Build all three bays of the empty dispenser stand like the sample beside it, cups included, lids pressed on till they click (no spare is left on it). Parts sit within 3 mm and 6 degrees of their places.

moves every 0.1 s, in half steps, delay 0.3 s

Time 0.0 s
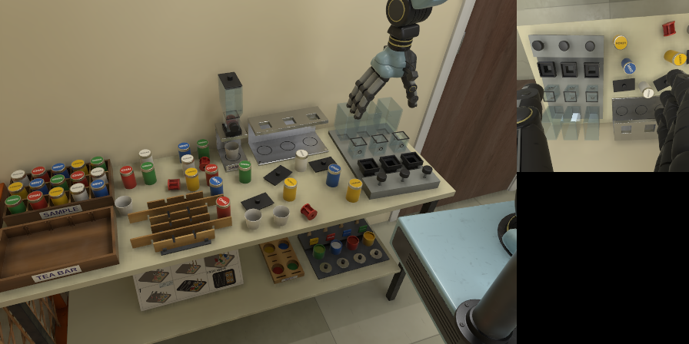C541 R596653504500600500402500480152t500408676i530590678m500590678r470590678e634504427

hold
R500504500t500503500i500497500m500497500r500497500
R502508502t500507500i500493500m500493500r500493500
R502514504t500510500i500490500m500490500r500490500
R501518506t500510500i500490500m500490500r500490500
R501524508t500509499i500490499m500490499r500490499
R503528508t500508499i500489499m500489499r500489499
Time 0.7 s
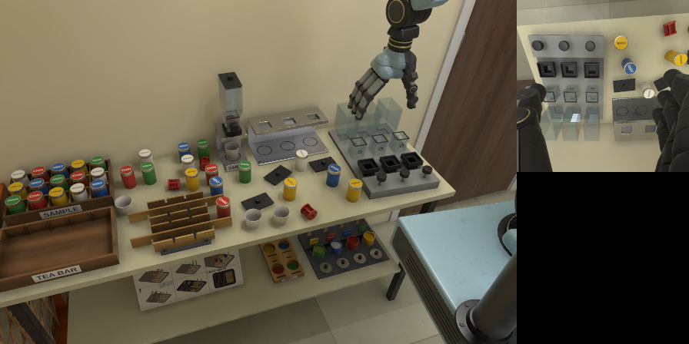C541 R596654504500600500402500480149t500413677i530585679m500585679r470585679e634505427

R503532510500498498500t500507500i500489500m500489500r500489500
R503536510t500506500i500490500m500490500r500490500
R505540512t500507500i500489500m500489500r500489500
R507542513t500508500i500489500m500489500r500489500
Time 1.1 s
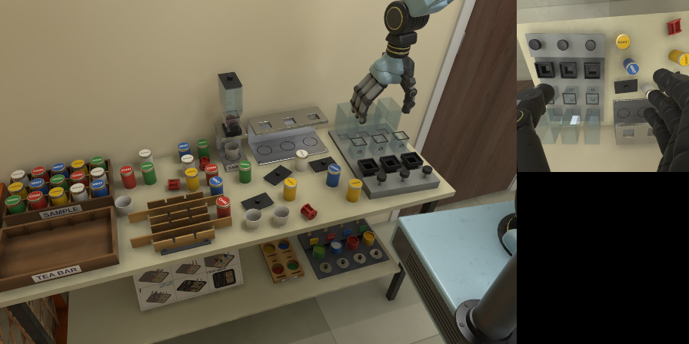C541 R597659506500600500402500480124t500423676i530571678m500571678r470571678e633507431

R505542514502500498500t500509499i500488500m500488500r500488500
R503544512t500509499i500489500m500489500r500489500
R503544512t500509500i500488500m500488500r500488500
R507544513500498498500t500510500i500489500m500489500r500489500
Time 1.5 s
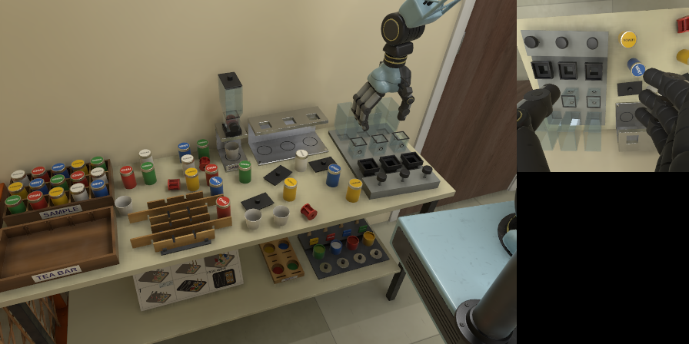C541 R598668509501600500402501479104t500431676i530558678m500558678r470558678e633512438

R507544515t500510500i500495500m500495500r500495500
R505544514t500511500i500496500m500496500r500496500
R505544512t500510500
R505542512t500510500
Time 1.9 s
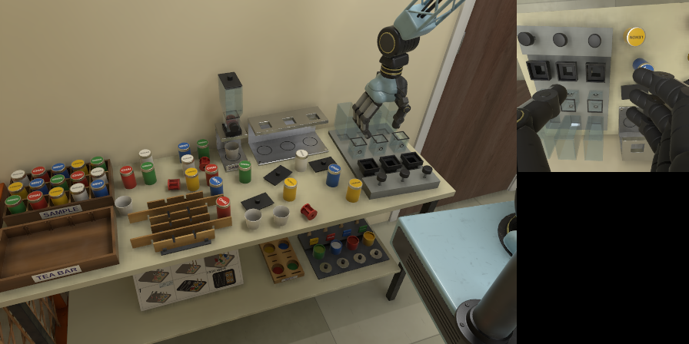C541 R599677511502600500402502478080t500441676i530545678m500545678r470545678e631517445

R503544512502498498500t500505500i500496500m500496500r500496500
R503544514t500501500i500499500m500499500r500499500
R505544512t500502500
R507542515t500506500i500498500m500498500r500498500
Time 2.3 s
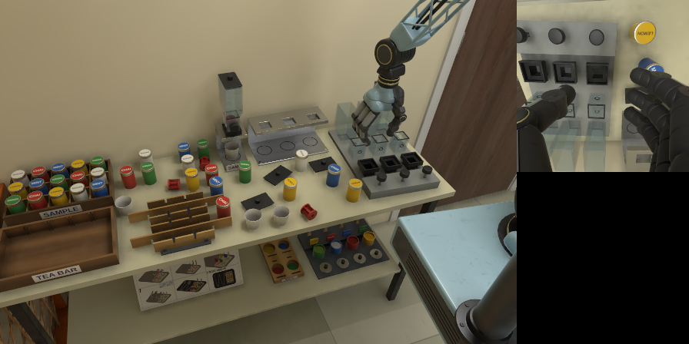C541 R600687514502600500402502478067t500452676i530543678m500543678r470543678e630524452

R505544512500500498500t500503500i500501500m500501500r500501500
R505544512
R503542512i500501500m500501500r500501500
R505538512502498500500
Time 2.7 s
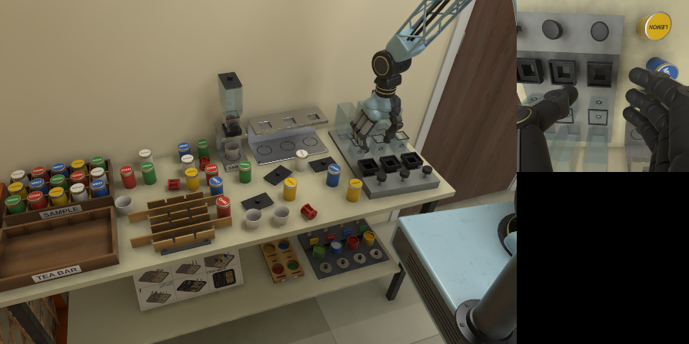C541 R601696517503600501403503478062t500455676i530541678m500541678r470541678e628530458

R503532512
R503530508500500498500
R503524506500500498500
R503522506
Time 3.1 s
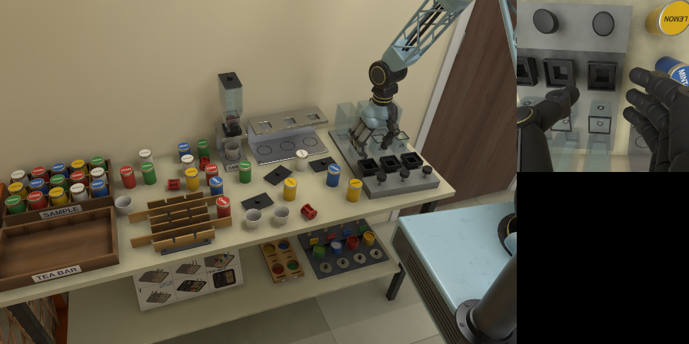C541 R601705520504600501403504477062t500456676i530542678m500542678r470542678e626537463

R501516506
R502512504
hold
R500502500
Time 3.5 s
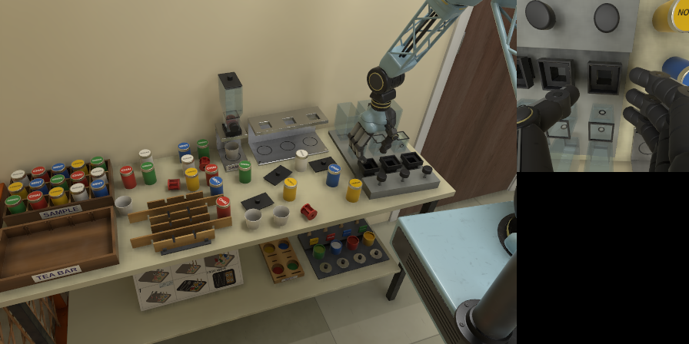C541 R602710521505600501403505477062t500456676i530542678m500542678r470542678e625541466

hold
hold
R500518496
R501536494500498500500
R498544496
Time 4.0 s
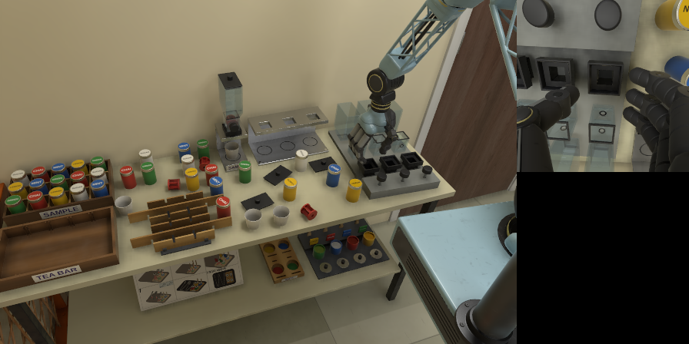C541 R602711522505600501403505477062t500456676i530542678m500542678r470542678e625543467

R498538498
R500536498
R502530500t500502500i500498500m500498500r500498500
R502518500t500505500i500495500m500495500r500495500
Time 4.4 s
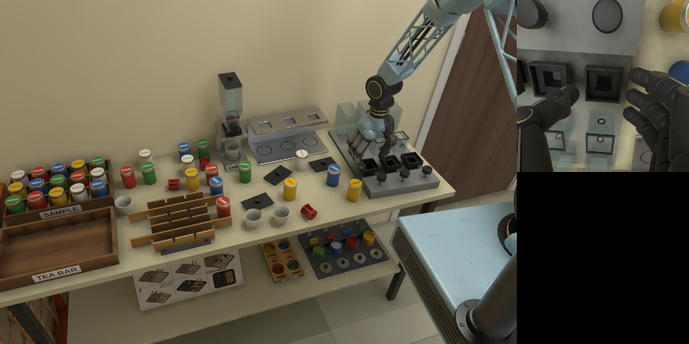C541 R602717521505600501403505476062t500456676i530542678m500542678r470542678e623547470

Rt500509500i500491500m500491500r500491500
R500500500t500511500i500489500m500489500r500489500
Rt500503500i500500499m500500499r500500499
Rt500507498i500500499m500499499r500499499
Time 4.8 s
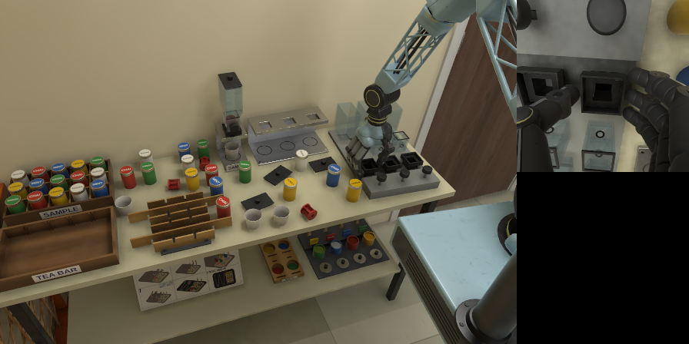C541 R602724521505600501403505476059t500457676i530540678m500540678r470540678e622551472

Rt500512497i500498499m500498499r500498499
Rt500511497i500496499m500496499r500496499
R500496500t500511497i500493499m500493499r500493499
R500478500
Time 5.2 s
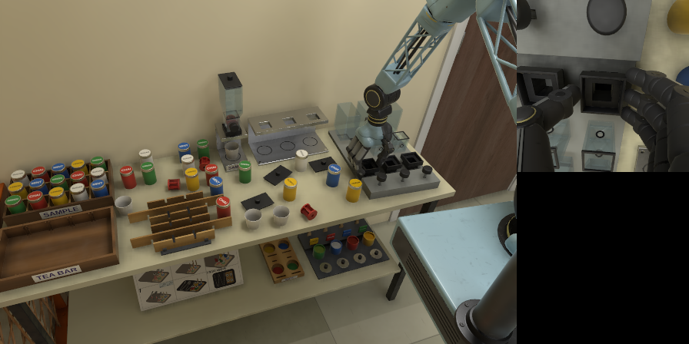C541 R602724521505600501403505476055t500459677i530538678m500538678r470538678e622551472

R496460502t500510498
R473446506
R447444512
R420448517500498498500
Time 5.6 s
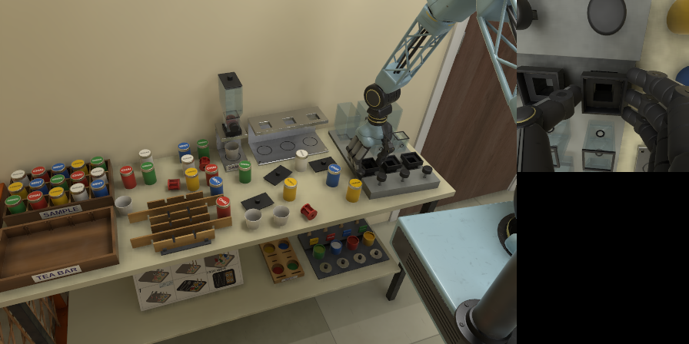C541 R602722521505600501403505476053t500461676i530538678m500538678r470538678e622550471

R404456520
R394460523500498500500
R390462525500498500500
R384464524500496500500
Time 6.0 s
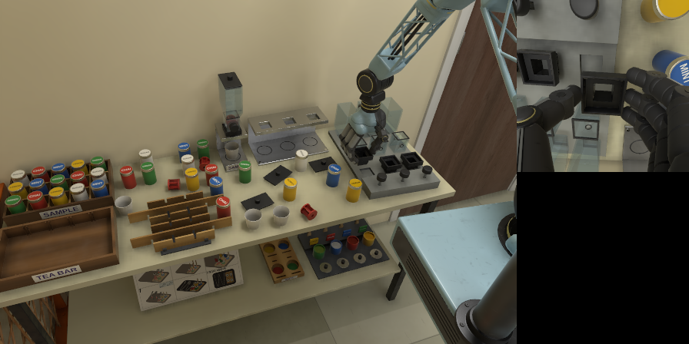C541 R592711523505600501403505475053t500461676i530538678m500538678r470538678e619544467

R379466526
R379466528500498500500
R381464528500498500500
R381464528
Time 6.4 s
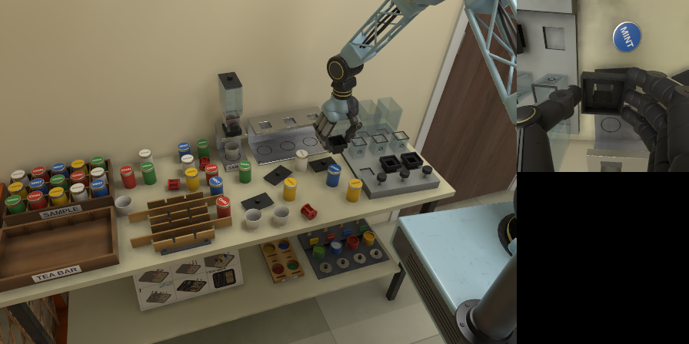C541 R569703528505600501404506473053t500461676i530538678m500538678r470537678e608545466

R381466530502498502500
R383468534502496500500
R384468540
R393472549500496500500
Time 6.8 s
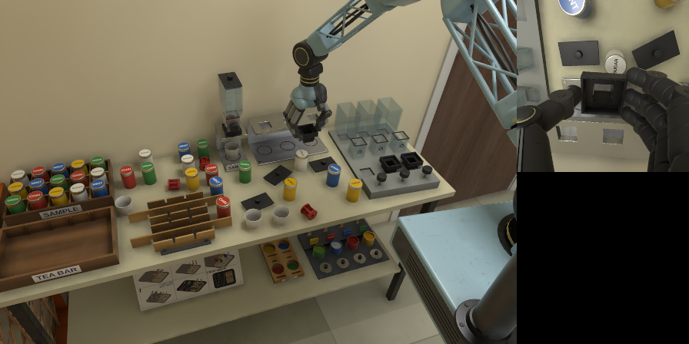C541 R543695534506600501404506472053t500461676i530538678m500538678r470537678e595550465

R409478556
R439486555502498502500
R464494547
R485498531
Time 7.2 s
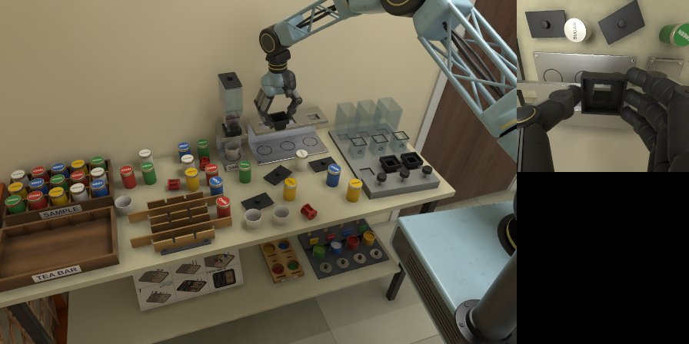C541 R519689543506600501405506470053t500461676i530538678m500538678r470537678e582563466

hold
hold
hold
hold
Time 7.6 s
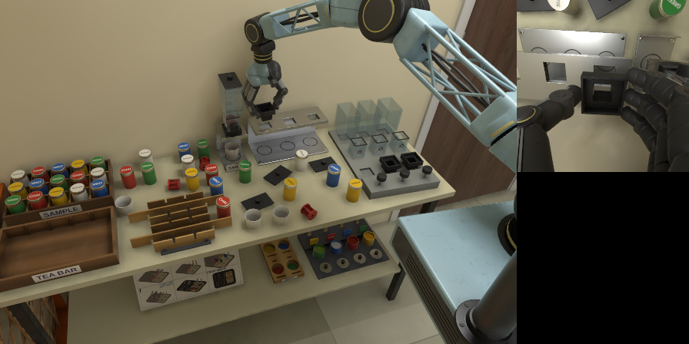C541 R510687552505600501405506469053t500461676i530538678m500538678r470537678e576576468

hold
R502500500
R502506500500500502500
R502510500
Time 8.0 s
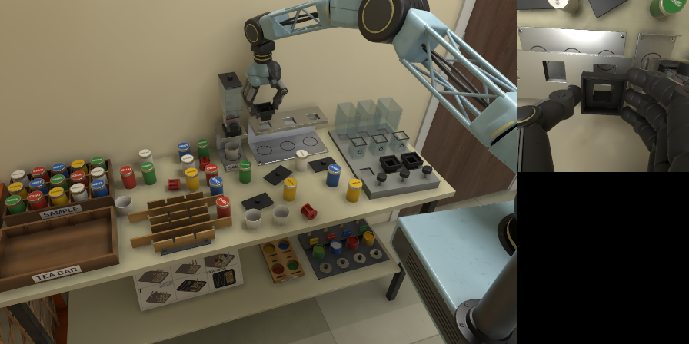C541 R510687552505600502405506469053t500461676i530538678m500538678r470537678e576576468

R502512498500498504500
R504510498
R504510498
R502510498500500504500
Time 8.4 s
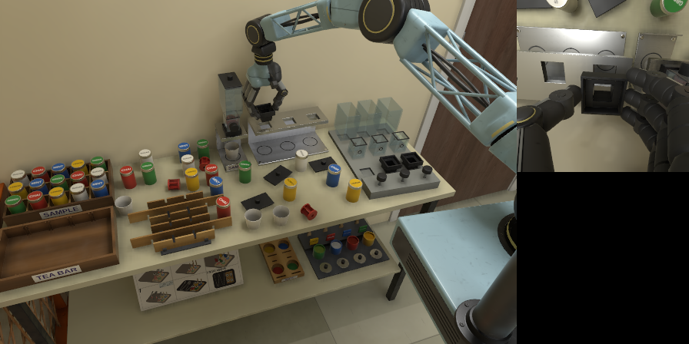C541 R510688552504600502405505469053t500461676i530538678m500538678r470537678e576576469

R502512498
R506510501
R502510498498498502500
R500512498
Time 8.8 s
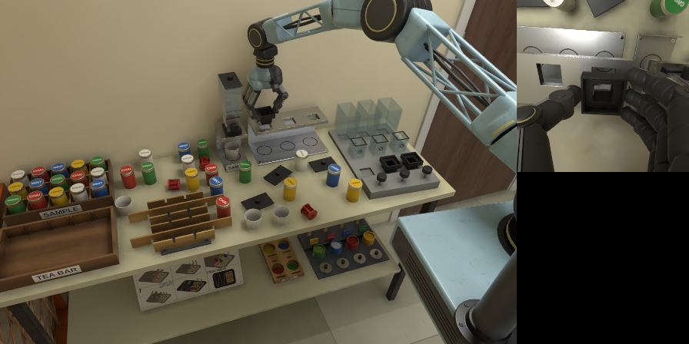C541 R510691552502600502405502468053t500461676i530538678m500538678r470537678e578576469

R500512500
R500510500
R500510500
R502512500
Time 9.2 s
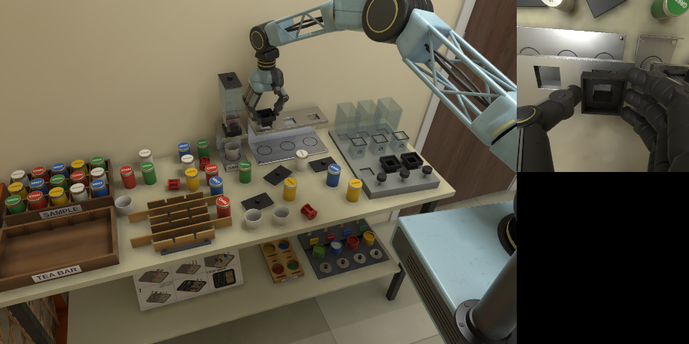C541 R511693552501600501405501467053t500461676i530538678m500538678r470537678e579577470

R502512500
R500512500
R500510500
R502512500
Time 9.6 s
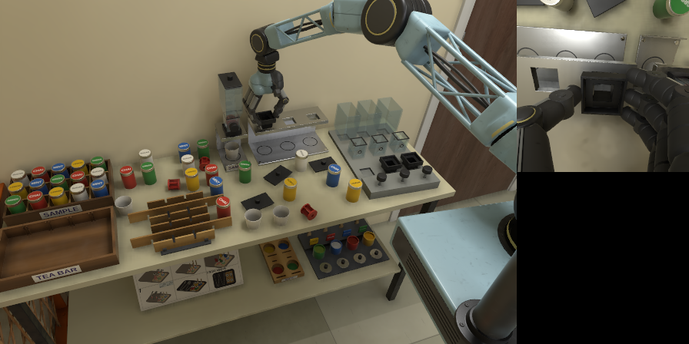C541 R511696552501600501405501467053t500461676i530538678m500538678r470537678e579578471

R502512500
R502512500
R502510500
R502510498
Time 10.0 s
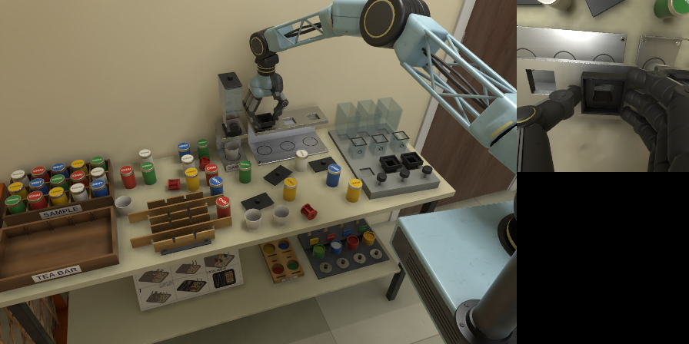C541 R510698552501600501406501467053t500461676i530538678m500538678r470537678e578580471

R502510498
hold
hold
hold
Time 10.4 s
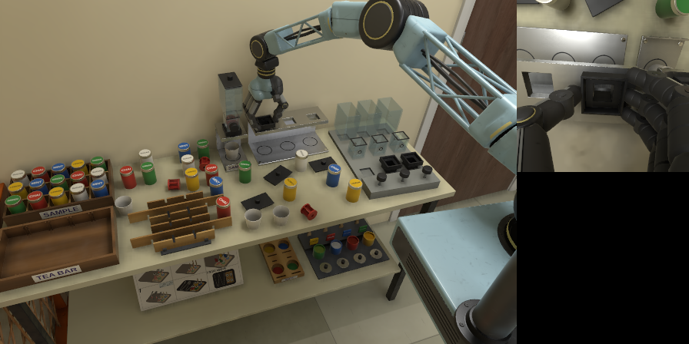C541 R511700551501600501406501467053t500461676i530538678m500538678r470537678e578581471

Rt500507499i500496499m500495499r500496499
Rt500502500i500499500m500499500r500499500
Rt500499500i500501500m500501500r500501500
hold
Rt500499500i500501500m500501500r500501500
Rt500499500i500501500m500501500r500501500
Rt500496500i500504500m500504500r500504500
Ri500505500m500505500r500505500
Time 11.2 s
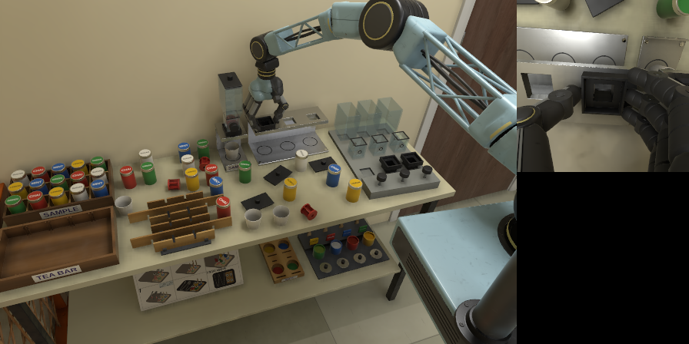C541 R511701552501600501406501467056t500460676i530539678m500539678r470539678e578581471

Ri500504500m500504500r500504500
Ri500501500m500502500r500501500
R500494500i500499500
R500474500
R506456497t500499500m500499500
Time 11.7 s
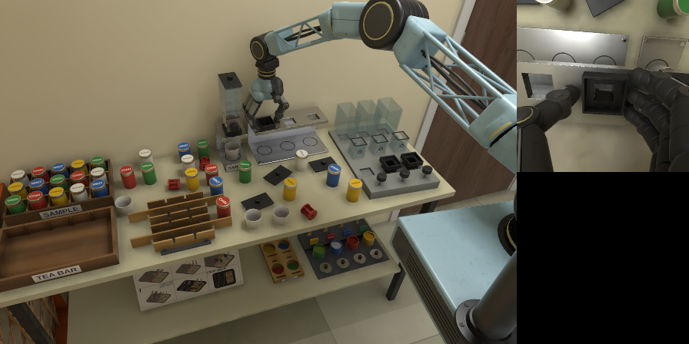C541 R511701552501600501405501467063t500457676i530544678m500544678r470543678e578581471

R525450492
R547458488500502500500i500499500m500498500r500499500
R574476484
R592492480
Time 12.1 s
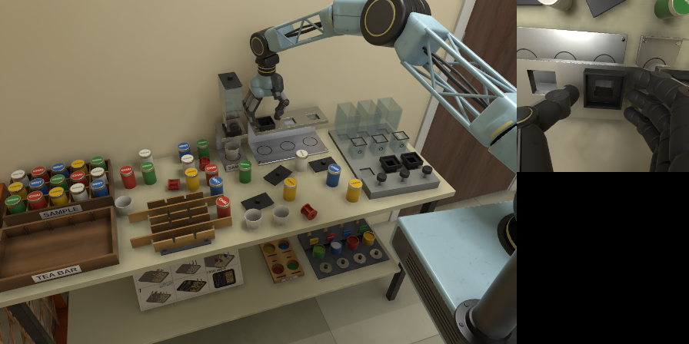C541 R511696551501600501405501467064t500456676i530543678m500544678r470543678e579578470

R604506477498502500500
R609512475498504500500
R613516473
R615516474500502500500
